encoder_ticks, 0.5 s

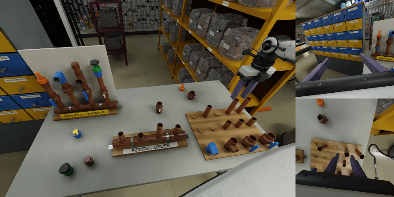R joints 94 84 -103 68 -85 82 0, 383 -644 157, 0 1 -100, -27 -96 -1, 46. L joints -38 21 40 134 -141 29 1, 416 485 243, 96 20 -21, 21 -98 0, 128. Torso joints 395. Base. Head -24 45. Camera 144 -33 606, 65 -29 -71, -41 -91 0
3115,3002,877,2827,1075,2978,2046,46,1615,2284,2501,3567,443,2381,2057,128,395,0,0,2048,1776,2561

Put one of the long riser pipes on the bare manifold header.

3099,2991,873,2788,1082,2961,2017,46,1615,2284,2501,3568,442,2381,2057,128,395,0,0,2048,1777,2560
